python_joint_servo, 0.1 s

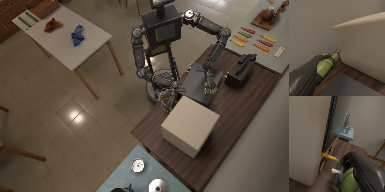R joints 44 13 -69 71 -12 -82 122, 607 -117 28, 46 3 -89, 54 -81 25, 0, tips 17 35 106, 19 56 108, 6 45 62, -10 43 56, -22 42 50. L joints 67 46 -86 97 23 -40 93, 605 143 158, 28 -39 -88, -96 -13 -25, 0, tips 64 -96 80, 23 -80 104, 5 -84 111, -13 -78 106, -32 -68 91. Torso joints 468. Base. Camera 1214 -354 1501, -49 2 -87, 29 95 -14
right.servo_j([0.762, 0.219, -1.198, 1.235, -0.203, -1.439, 2.133])
right.gripper.move(0.000)
right.move_thumb(0.017, 0.035, 0.106)
right.move_index(0.019, 0.056, 0.108)
right.move_middle(0.006, 0.045, 0.062)
right.move_ring(-0.010, 0.043, 0.056)
right.move_little(-0.022, 0.042, 0.050)
left.servo_j([1.171, 0.804, -1.499, 1.702, 0.397, -0.707, 1.620])
left.gripper.move(0.000)
left.move_thumb(0.064, -0.096, 0.080)
left.move_index(0.023, -0.080, 0.104)
left.move_middle(0.005, -0.084, 0.111)
left.move_ring(-0.013, -0.078, 0.106)
left.move_little(-0.032, -0.068, 0.091)
torso.move(0.468)
base.move(0.000, 0.000, 0.000)

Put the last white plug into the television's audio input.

right.servo_j([0.769, 0.196, -1.192, 1.203, -0.210, -1.438, 2.147])
right.move_thumb(0.019, 0.047, 0.099)
right.move_index(0.022, 0.043, 0.099)
right.move_ring(-0.010, 0.044, 0.055)
left.move_thumb(0.065, -0.096, 0.079)
left.move_index(0.023, -0.079, 0.104)
